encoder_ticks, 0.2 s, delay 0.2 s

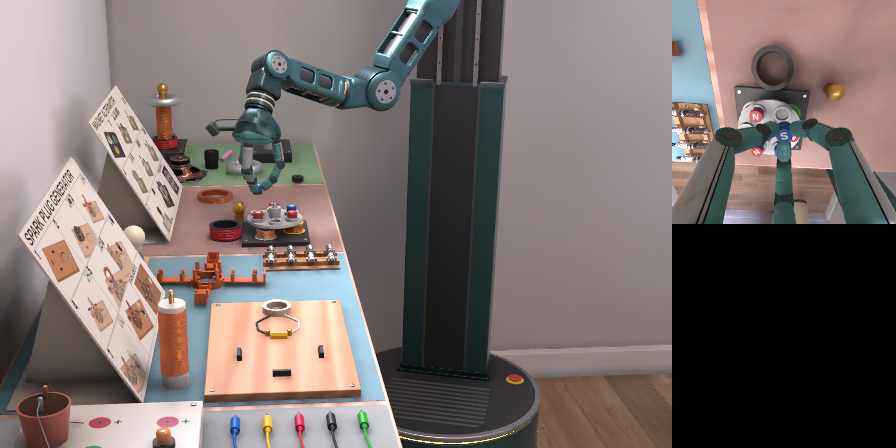R joints 48 30 81 25 -80 142, 457 -350 909, 0 0 -100, -99 13 0, 15, tips 0 -16 152, 14 8 152, -13 8 152. Torso joints 720. Base. Camera 2322 259 1470, -92 -22 -31, -23 97 1
2593,2390,2973,2332,1142,3664,15,0,-16,152,14,8,152,-13,8,152,720,0,0,2048

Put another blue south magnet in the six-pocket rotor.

2589,2383,2909,2337,1208,3637,1,0,-7,148,4,3,147,-1,3,146,720,0,0,2048
